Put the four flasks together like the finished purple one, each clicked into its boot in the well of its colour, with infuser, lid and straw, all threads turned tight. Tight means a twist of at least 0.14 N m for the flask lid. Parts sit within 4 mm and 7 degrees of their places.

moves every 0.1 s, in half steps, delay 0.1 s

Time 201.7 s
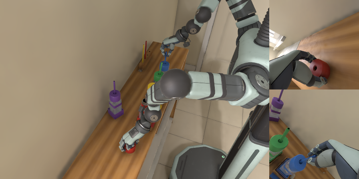C543 R542667495496600498408497538011t513529605i520551606m505553606r492535551e603574521 L496715387500600500588500547050t513494605i520431606m505432606r492466556e529608369

R502470500t500492499r500499504 Li500504500
R502462500m501502500 Lt500501500i500505500
R502460504m501499500 Li500501500m500501500
R492466520500504500500 Lt500494500i500502499m500503499r500500499
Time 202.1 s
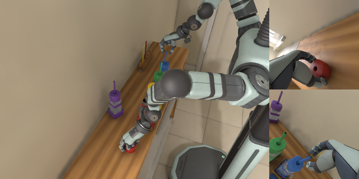C543 R542659495495600497408497538025t513521604i520557606m505559605r492533555e608571522 L496715387500600500588500547051t513496605i520434606m505432606r492466556e529608369

R478474542500514500500 L502496502t500487500i499503499m500506499r500500497
R458488572500530498500 L502488502t501485499i499506499m500506498
R444506594502548496500 L502474504500498500500t501487499
R436530598502560496500 L506450512500482500500t501487499i499507499m500507499r500500498
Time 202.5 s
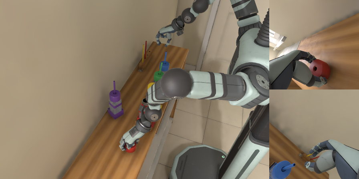C543 R533657510497600499418498557025t513521604i520558606m506558605r492534555e606573522 L496712387500600500588500548047t513493605i520434605m505433605r492466553e529606368

R436546594500562498500 L512430522500462500500r500500498
R436550596500554498500e416560486 L518410536500444500500r500500498
R440544596500542498500 L524398548500432500500t500487499r500500498e524428594
R452536580500528498500 L528390558500426500500e545412620
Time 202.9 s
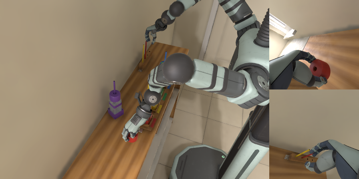C543 R519667530500600500447500585025t513521604i520558606m506558605r492534555e589584518 L499695394500600501564499577047t513493605i520434605m505434605r492466551e532594382

R470524556500514500500 L532394564498426500500r500499498e557422620
R488510526 L536406572500426498500e557448612
R498500506502502502500 L540418580502424498500e557468610
L542444586502426500500r500499498e547494606
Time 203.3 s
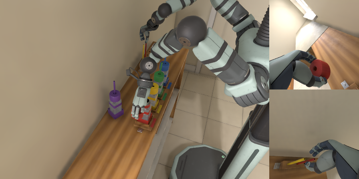C543 R515671538500600500453500588025t513521604i520558606m506558605r492534555e585588518 L506675409500600500513500599047t513493605i520434605m505434605r492465549e545581405

L544470588500430500500e532518596
L538498574500444498500e514530572
L530514554502462498500e504528548
L516512524502482500500
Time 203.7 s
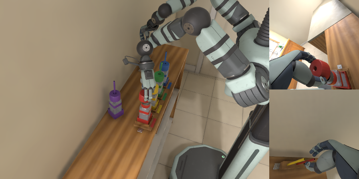C543 R515671538500600500453500588025t513521604i520558606m506558605r492534555e585588518 L514672425500600500471500596047t513493605i520434605m505434605r492465547e549584420

L508504504500494500500
L504500496
hold
hold
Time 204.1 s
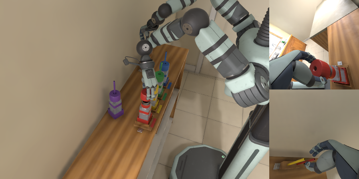C543 R515671538500600500453500588025t513521604i520558606m506558605r492534555e585588518 L514673426500600499469501595047t513493605i520434605m505434605r492465547e549585421

hold
R500500498 L500500498
R500500498 L500500496
hold
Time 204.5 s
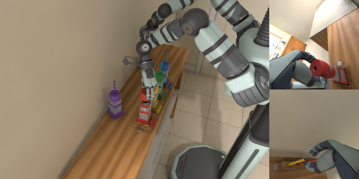C543 R514671538500600500453500588025t513521604i520558606m506558605r492534555e585589518 L514673426500600499469501595047t513493605i520434605m505434605r492465547e549585421

hold
R502498498
hold
R502504498t500503500i500496499m500497500 L502504496502500500500t500485499i500508500m500508498r500499500
R502512496t500502500i500497499m500499500 L504512494t500484499
R502520496t501507499i500495499m500497499r500500499 L504520492i500508499
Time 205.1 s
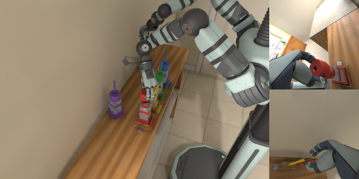C543 R514672538500600500453500588022t513522604i520556605m506557605r492534555e584589518 L514674425500600500469500595047t513493605i520434605m505434605r492464547e548585420

R500526496t500502500i500499500m500498500r500500501 L504522494
R502528498t500503500r500501500 L502522498
R502530500t500507498i499497499m499496499r500501498 L502526498
R502524500t500499500i500501500m499500500r501500500 L502522498
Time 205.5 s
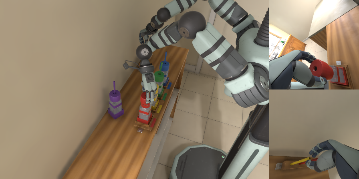C543 R514678537500600500453500588016t513526604i520554605m506555605r492534555e582592518 L514679425501600500469500595046t512493605i521435605m506434605r492464547e546588420

R502512498i500501501m500500501r500499501 L504512498
R502502498 L504506498
R504502498 L504504498
L502504498t502484498
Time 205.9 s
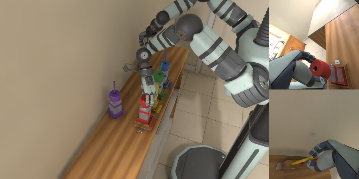C543 R514681538500600500453500588017t513525604i520554606m505554606r492533556e582594519 L514682425501600500469500595046t512494605i521435605m506434605r492464547e545590419

R502502498
L502504498500512502500
R502500498 L500504498500534502500
L500504498500566500500
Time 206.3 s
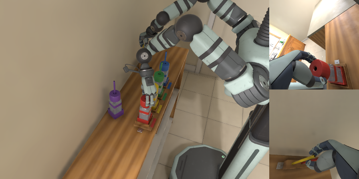C543 R514681538500600500453500588017t513525604i520554606m505554606r492533556e581594518 L514683425500600500475500597046t513494604i521435605m505434605r492464547e546588420

L498504498500594500500
L498504498500612500500
L498504500500620500500
L500504500500602500500
